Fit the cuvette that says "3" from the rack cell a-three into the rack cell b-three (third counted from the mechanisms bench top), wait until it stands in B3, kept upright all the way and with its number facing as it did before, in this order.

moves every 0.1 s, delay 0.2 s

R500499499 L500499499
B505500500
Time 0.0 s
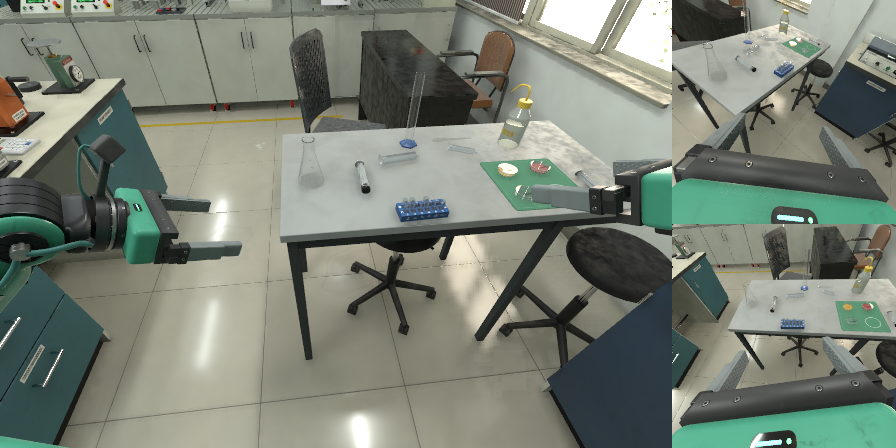C544 R574558328479555581595492530110e653587258 L457585335569552551560497420110e356611266

B516500500
B531500500
B544500500
B550500500
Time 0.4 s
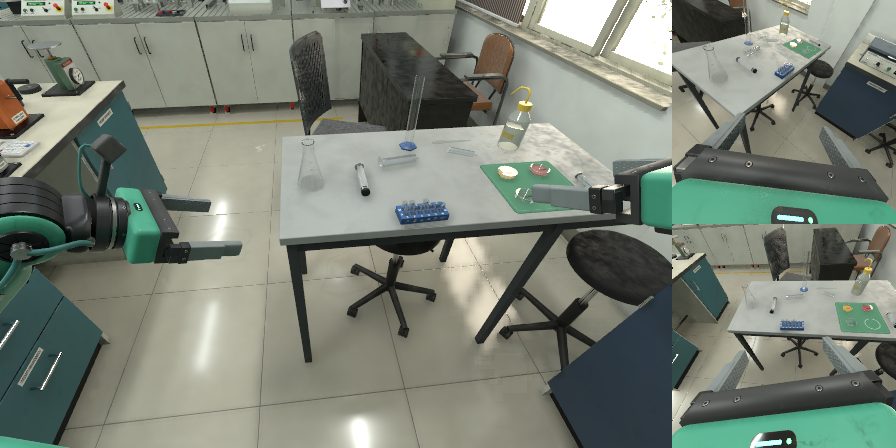C544 R575558328479555581595492530110e653587258 L457584336569551551560498420110e356611267

B549500500
B543500500
B530500500
B514500500
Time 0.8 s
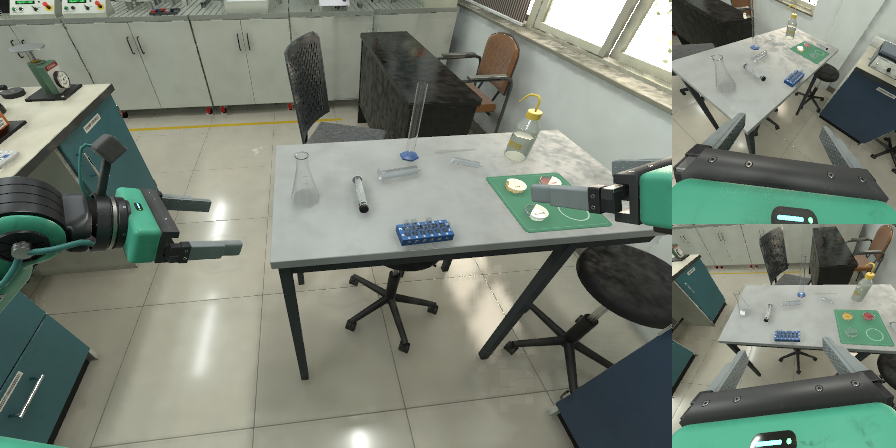C544 R574559328479555581595493530110e652587254 L457585335569552550560497420110e355611263

hold
hold
hold
hold
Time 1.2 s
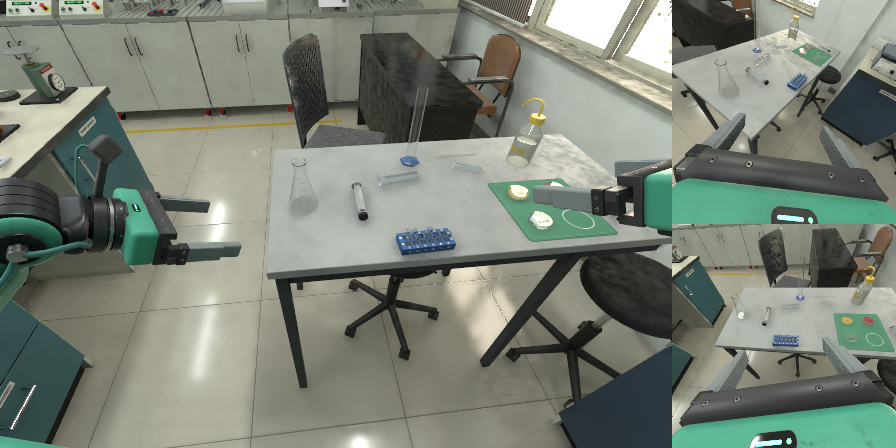C544 R574558327479555581595492530110e653587258 L457584335569551551560497420110e356611266

hold
hold
hold
hold
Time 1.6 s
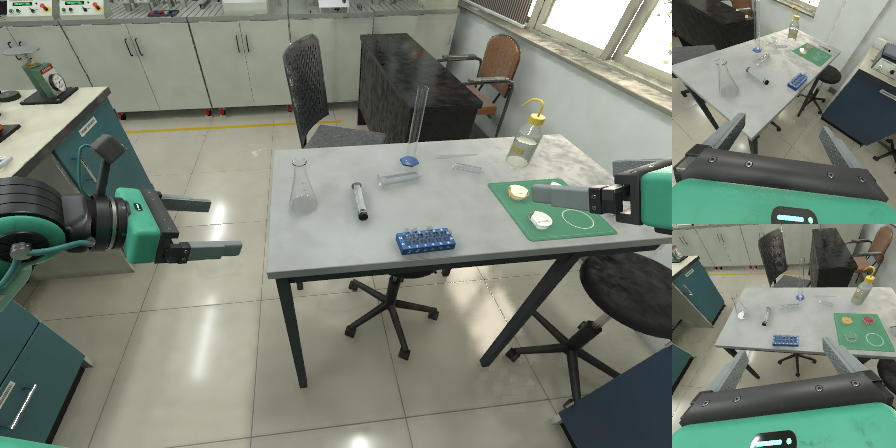C544 R574558328479555581595492530110e653587257 L457585335569552550560497420110e356611266

hold
hold
L509501503500502500492
L520503508500504501485
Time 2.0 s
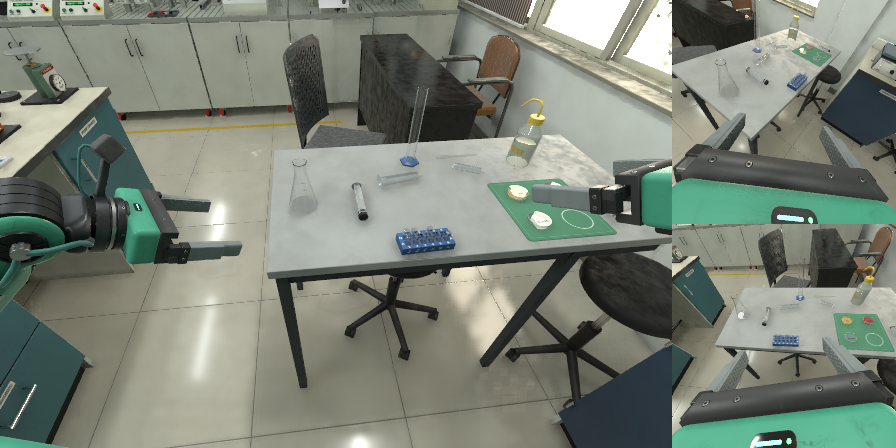C544 R575558328479555581595492530110e653587258 L457584336569552551560497420110e356611266

L534505515500506501500
L543507520500507501492
L548508522500508501500
L550509522500509501493
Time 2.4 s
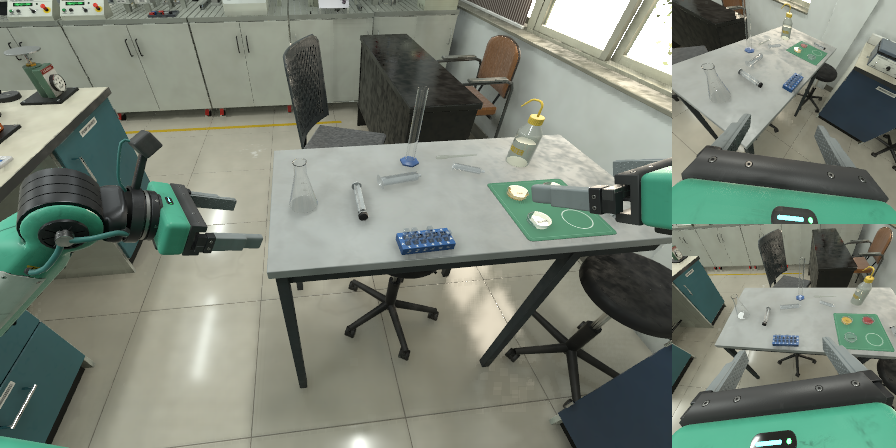C544 R575558328479555581595492530110e653587258 L467586340572552546555498416088e360611276

L550509521500509501500
L549510521500508501492
L549510522501508501500
L549511522501509501493
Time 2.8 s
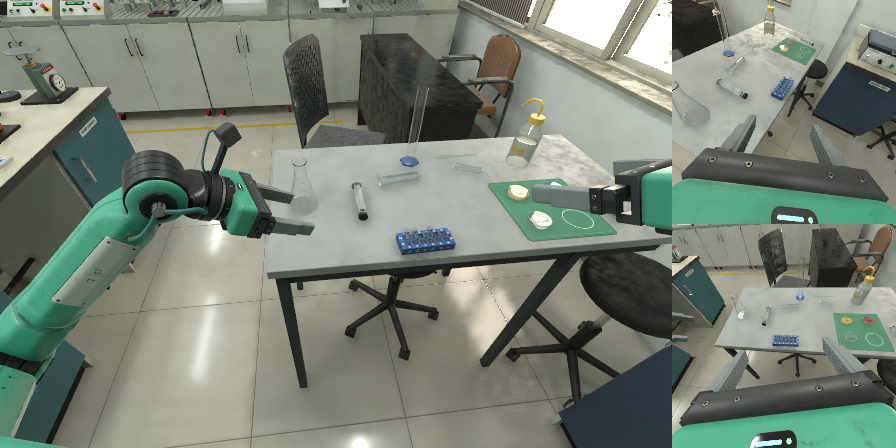C544 R574558327479555581595492530110e653587258 L488590350576554536544498410073e377618296

L548512522500509501500
L547513522500508501492
L547514521500508501500
L547515521500508501493
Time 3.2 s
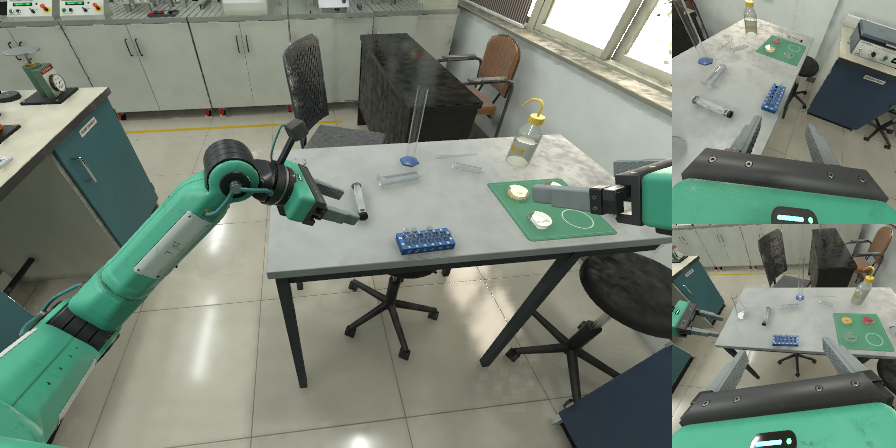C544 R574558327479555581595492530110e652587258 L509595359579555526532499405058e396620309

L546517522500508501500
L545519522500508501492
L544522521500507501500
L542525521501505500493e542501508
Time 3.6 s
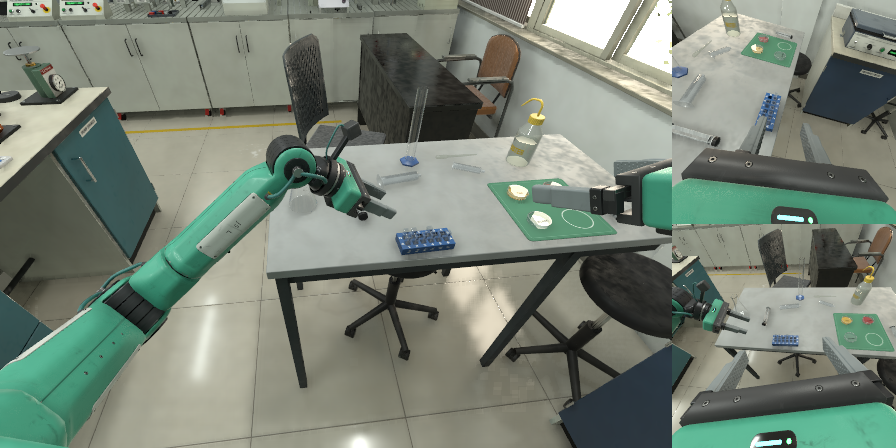C544 R574558327479555581595492530110e652587257 L529601369581557516520500402043e413619318

L539529520501502500500e540504503
L535533518500500500492
L528537514
L519537510
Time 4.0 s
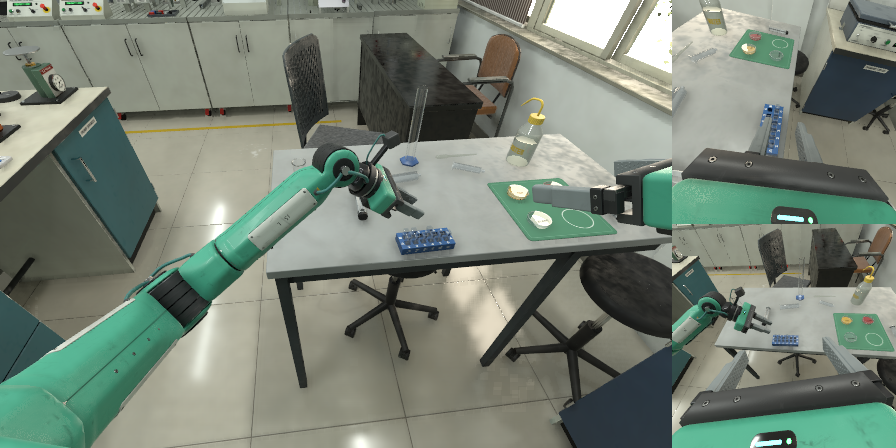C544 R574558327479555581595492530110e652587257 L549614378581558511513500401027e433619322

L509530505
L502521501
L499511500
hold
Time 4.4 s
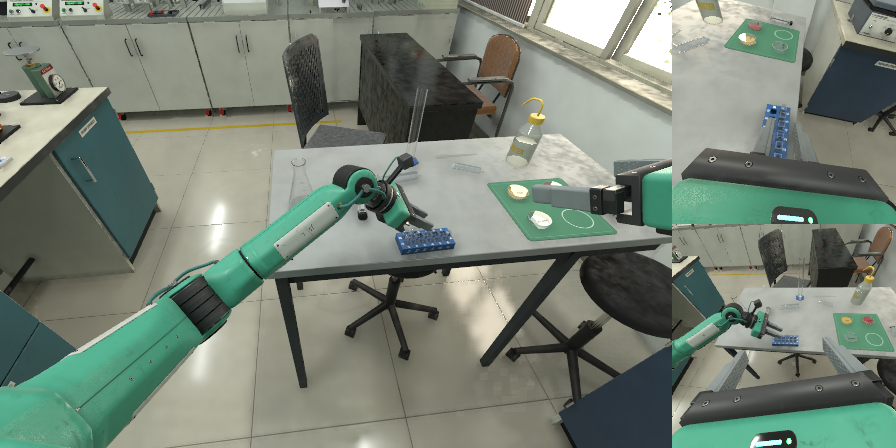C544 R574558327479555581595492530110e652587257 L554626381581558511513500401027e438621320

L499500499
hold
hold
hold
hold
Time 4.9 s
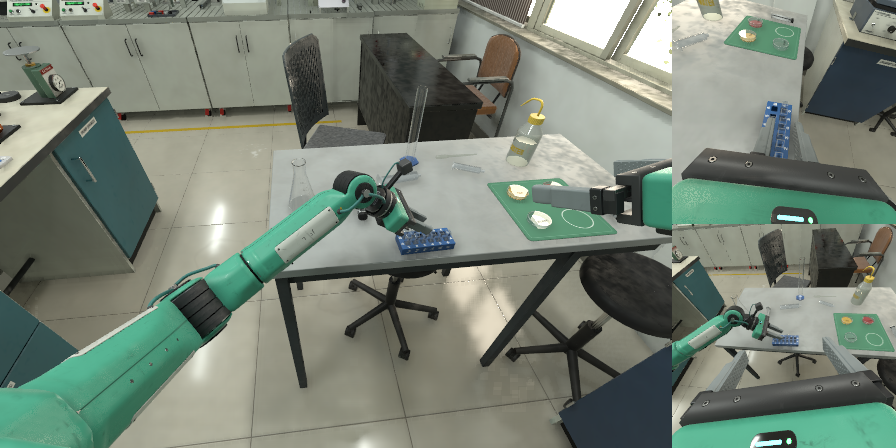C544 R574558327479555581595492530110e652587257 L555628381581558511514500401027e439622319

hold
L498498498
hold
L498498499
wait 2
L504503500
L508507500501500499500
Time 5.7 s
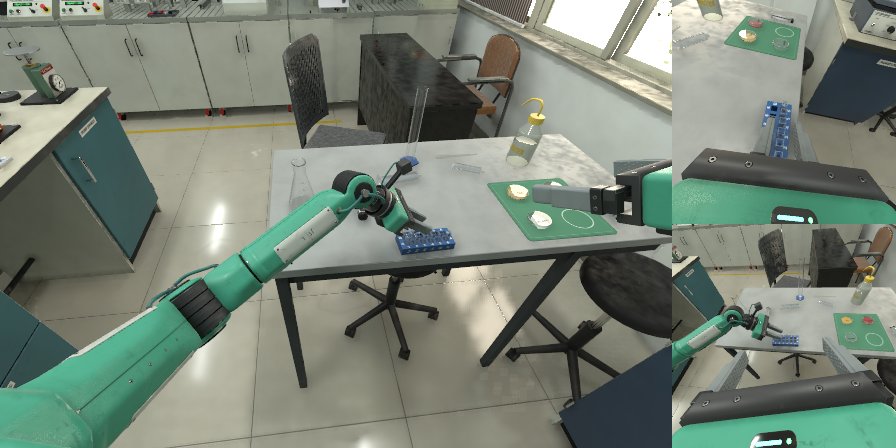C544 R574558327479555581595492530110e652587257 L554628381581558511514500401027e438622319

L508510500
L504510500
L501509499
L499508499
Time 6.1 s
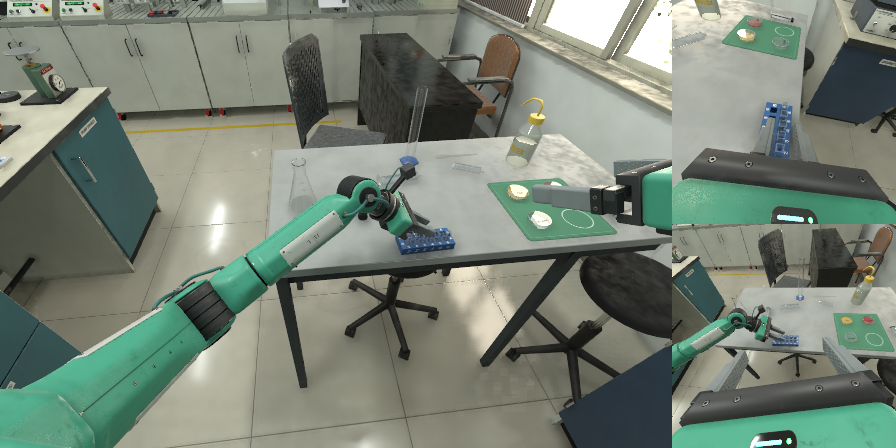C544 R574558327479555581595492530110e652587257 L557631382581557511514500401027e440623318

L499507499
L499505499
L499503499
L499501499
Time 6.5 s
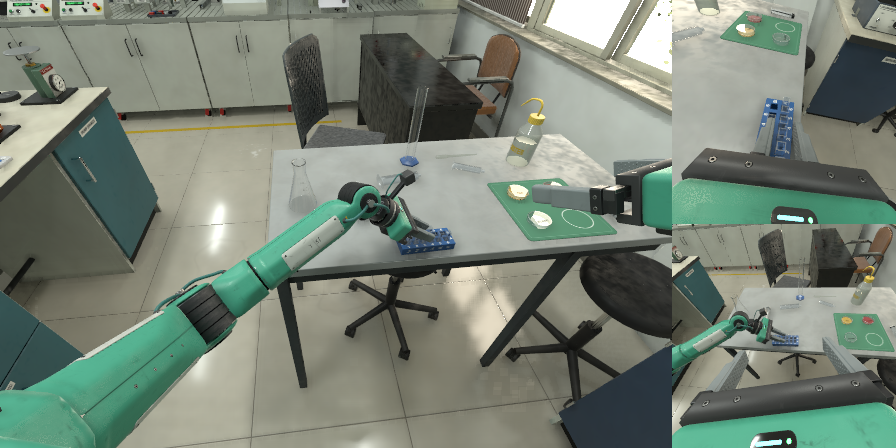C544 R574558327479555581595492530110e652587258 L558635382582557512514500401027e441624318

hold
L499499499500500500481
hold
hold
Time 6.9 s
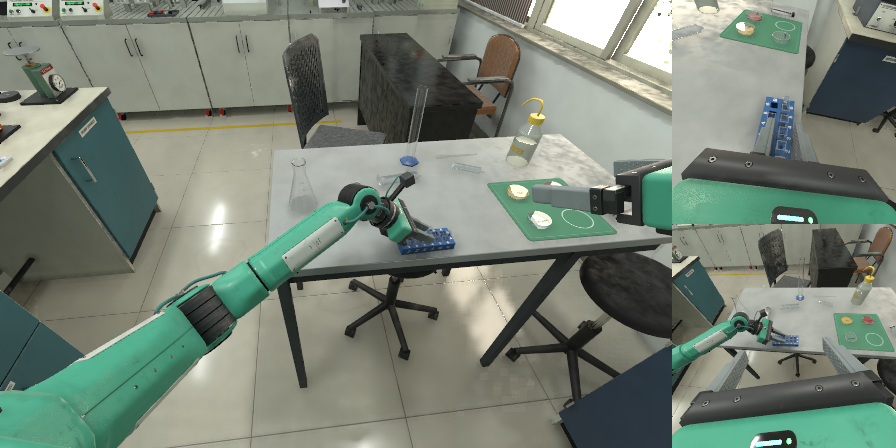C544 R574558327479555581595492530110e652587257 L558636382582557512514500401026e441624317

hold
hold
L499499499500500499495
hold
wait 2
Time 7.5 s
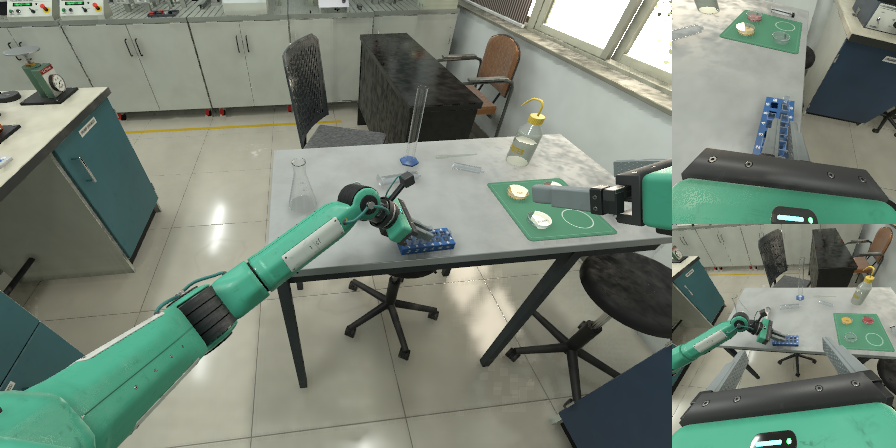C544 R574558327479555581595492530110e652587258 L558636382582556511514500401012e441625317

L499494499
L499490499
L499485500
L499484500
L498486504
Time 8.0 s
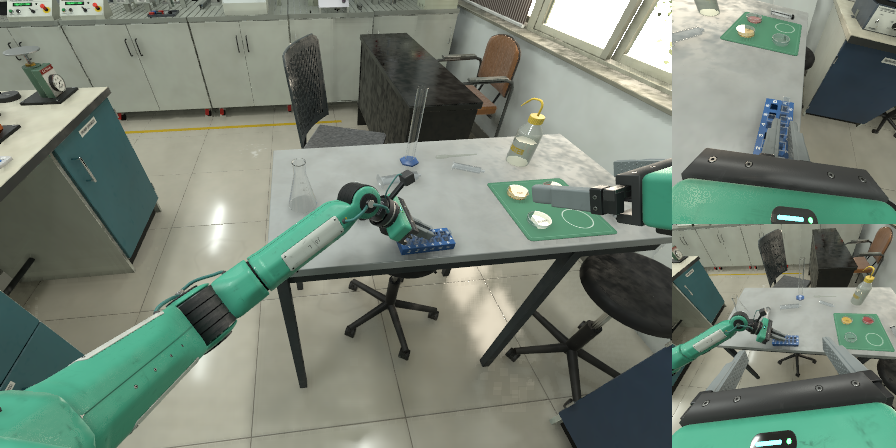C544 R574558327479555581595492530110e652587257 L558634381582556511514500401012e441624318

L498491508
L497496510
L497498509
L498500506
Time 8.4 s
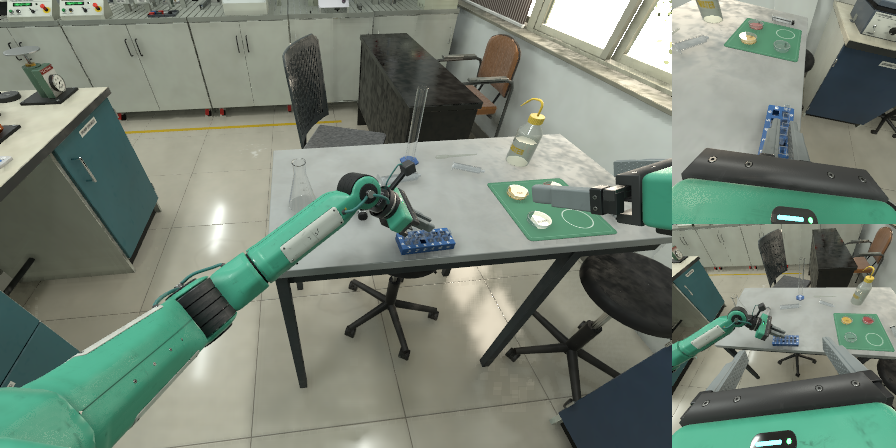C544 R574558327479555581595492530110e652587258 L557629383582556511514500401012e441621320

L499501503
L499501501
hold
L499500499
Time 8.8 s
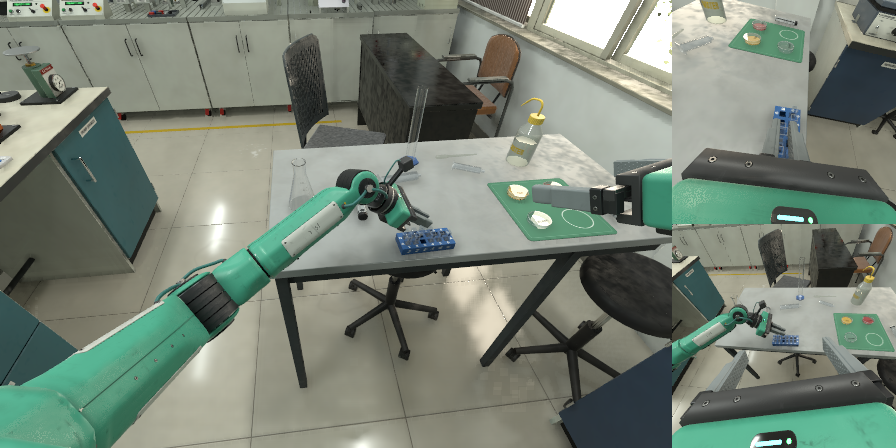C544 R574558327479555581595492530110e652587257 L557630387582556511514500401012e442620321

hold
hold
hold
L499500498
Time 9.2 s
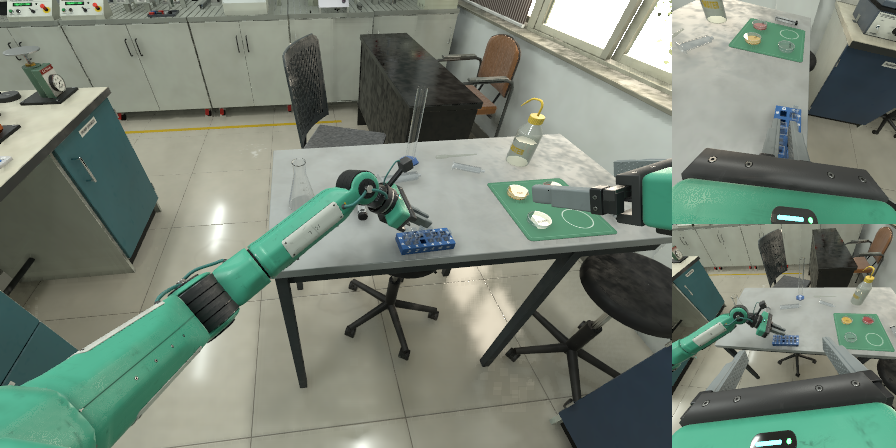C544 R574558327479555581595492530110e652587257 L557630387582556511514500401012e442620320

L499502498
L499502499e504503498
L499502499e505502498
L499503499
L499505499
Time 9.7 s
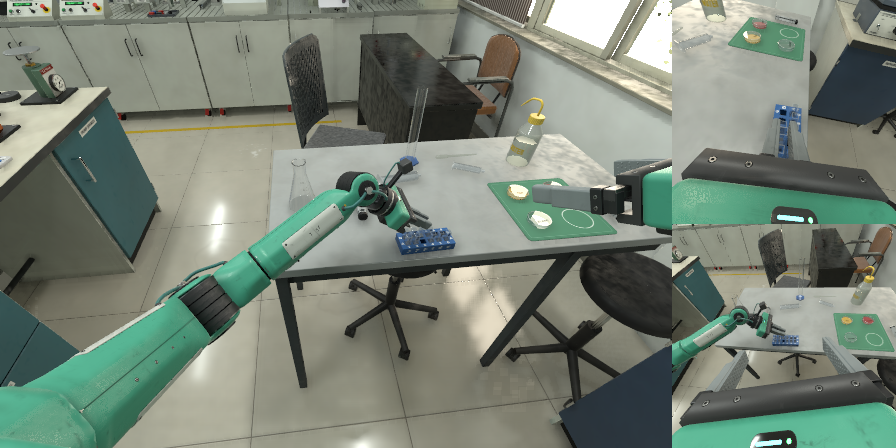C544 R574558327479555581595492530110e652587258 L557631386582556511514500401012e442621320

L499507499
L499508499
L499507499
L499505498
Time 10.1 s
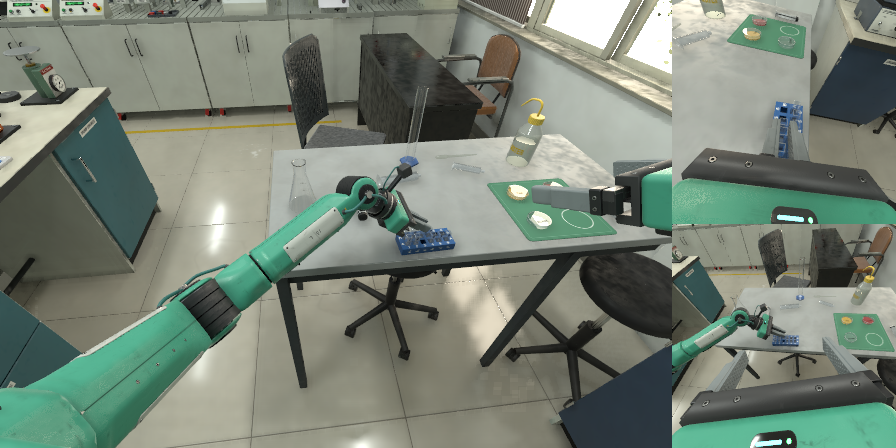C544 R574558327479555581595492530110e652587257 L557634386582556511514500401012e443622319

hold
L499500499
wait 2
L499500499500500500518
hold
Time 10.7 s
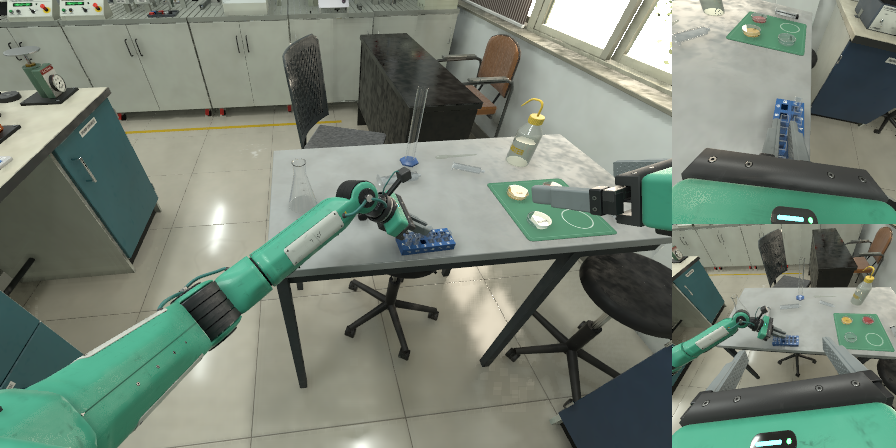C544 R574558327479555581595492530110e652587257 L557636386582556511514500401012e443623318

hold
hold
L498495499
L498489499
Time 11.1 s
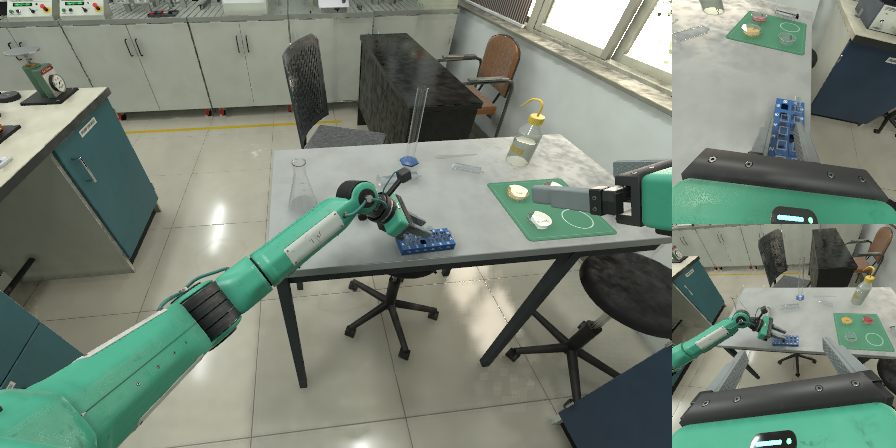C544 R574558327479555581595492530110e652587257 L557636386582556511514500401030e443623318

L497479499
L494468499
L488461499
L482460497
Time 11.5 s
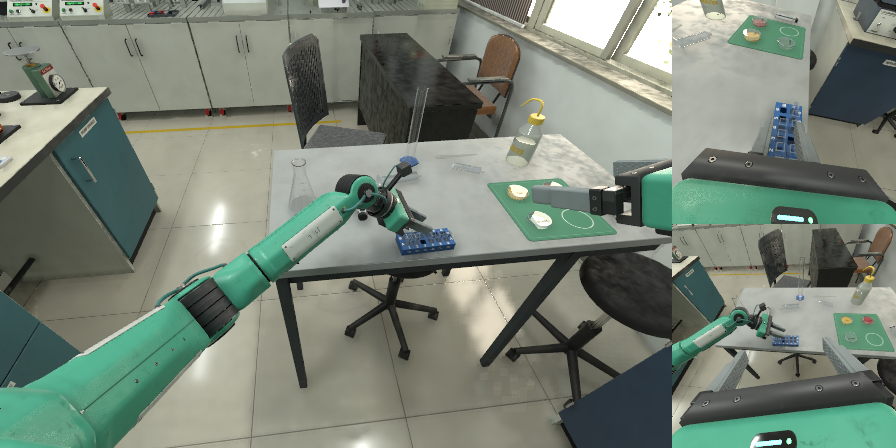C544 R574558327479555581595492530110e652587257 L556629386582556511514500401030e441621320

L479465496
L479471496e487495504
L482480497
L487488498
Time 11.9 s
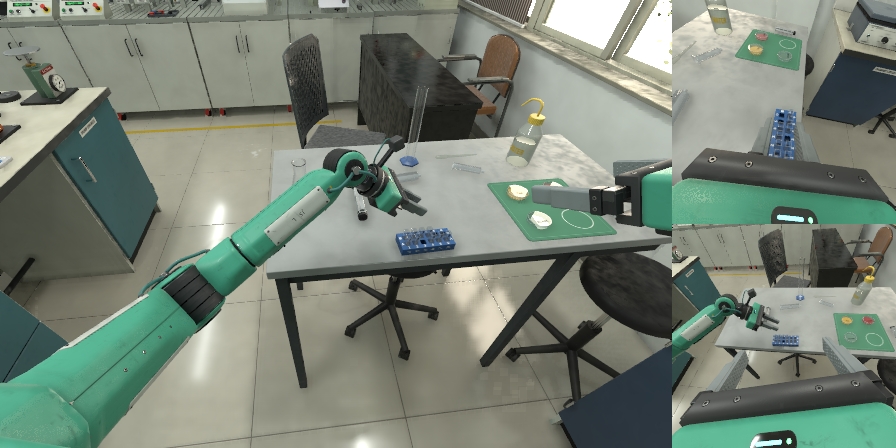C544 R574558327479555581595492530110e652587257 L549616385582556512514500401030e436617323

L492493499
hold
hold
L499499499
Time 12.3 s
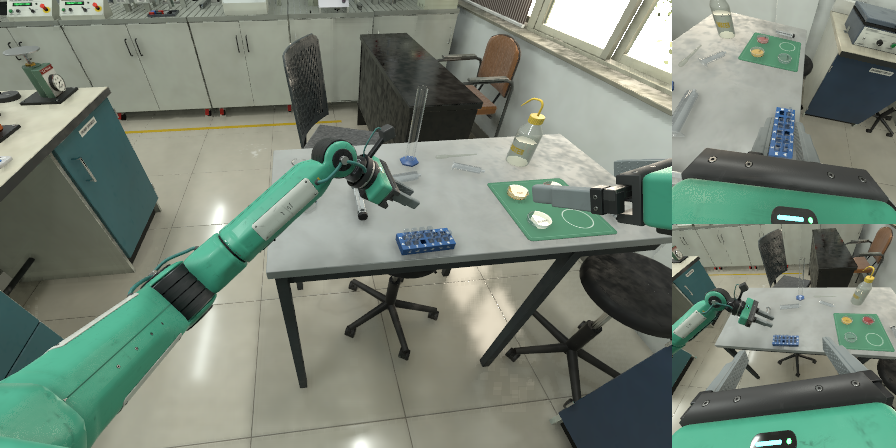C544 R574558327479555581595492530110e652587257 L544611385582556512514500401030e432616323

hold
hold
hold
hold
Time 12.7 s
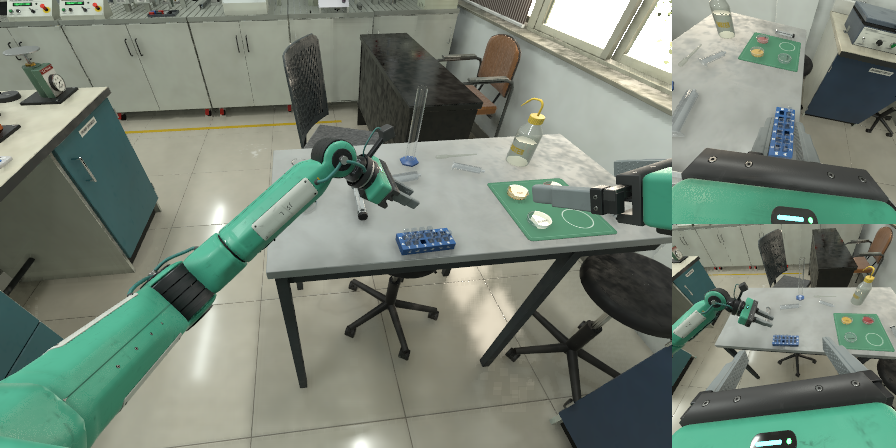C544 R574558327479555581595492530110e652587257 L544611385582556511514500401030e432616323

hold
hold
hold
hold
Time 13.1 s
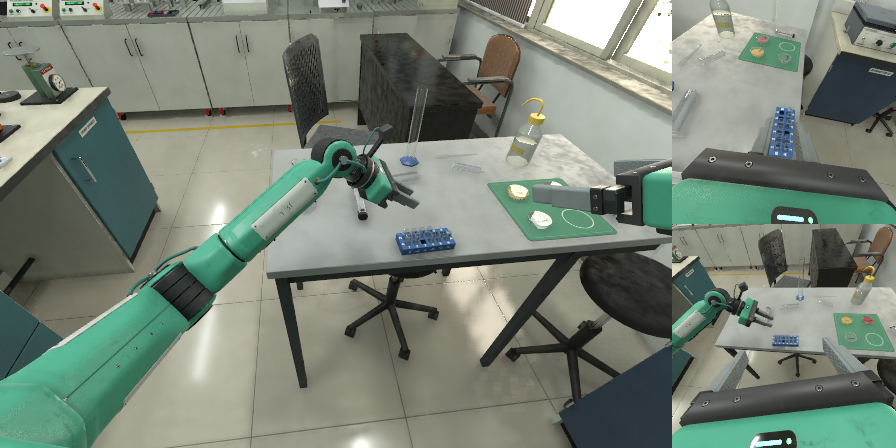C544 R574558327479555581595492530110e652587257 L544611385582556511514500401030e432616323

hold
hold
hold
hold
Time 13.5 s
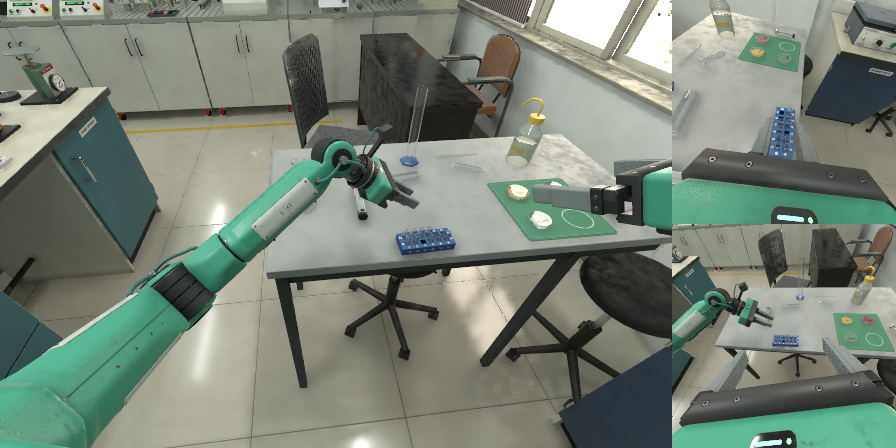C544 R574558327479555581595492530110e652587257 L544611385582556511514500401030e432616323

hold
hold
hold
hold
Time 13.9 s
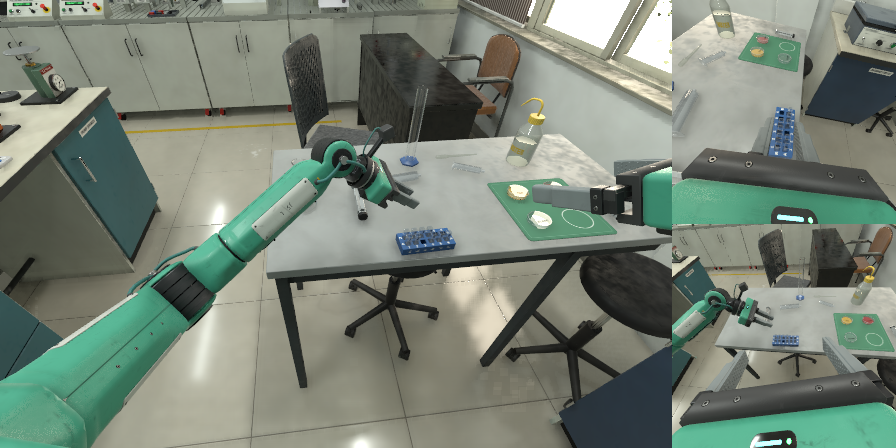C544 R574558327479555581595492530110e652587257 L544611385582556511514500401030e432616323

done
